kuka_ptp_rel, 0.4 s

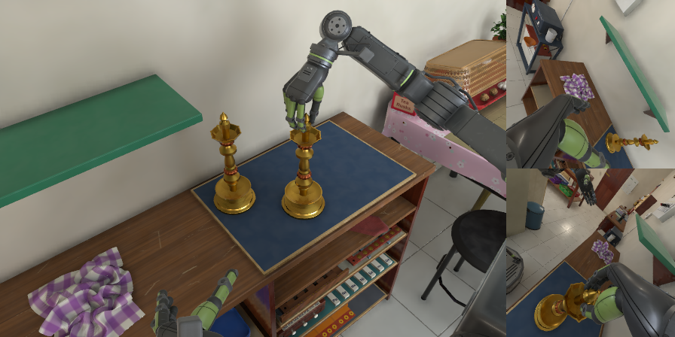R joints 89 28 -49 57 98 -102 -52, 566 -180 294, 0 0 -100, 9 100 0, 23, tips 15 28 125, 24 65 126, 6 66 126, -10 40 66, -21 39 59. L joints -11 67 46 140 -106 70 -55, 407 302 332, 61 -76 -24, -64 -65 41, 96, tips 15 12 123, 21 -106 124, 4 -106 125, -13 -107 122, -28 -104 102. Torso joints 377. Base. Camera 110 454 841, 54 -52 -66, -73 -68 -6

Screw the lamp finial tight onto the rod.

R: PTP_REL {A1 -0.61, A2 0.44, A3 0.16, A4 1.06, A5 0.05, A6 0.23, A7 0.35}
R: GRIP(4.0)
R: SET_thumb({thumb_x 1.7, thumb_y 8.7, thumb_z -5.0})
R: SET_index({index_x -0.5, index_y -3.3, index_z -2.5})
R: SET_middle({middle_x 0.0, middle_y -1.6, middle_z -2.8})
R: SET_ring({ring_x 0.0, ring_y 0.0, ring_z -3.1})
R: SET_little({little_x -0.3, little_y 0.1, little_z -2.9})
L: PTP_REL {A1 0.01, A2 0.03, A3 0.00, A4 0.04, A5 -0.01, A6 0.01, A7 0.06}
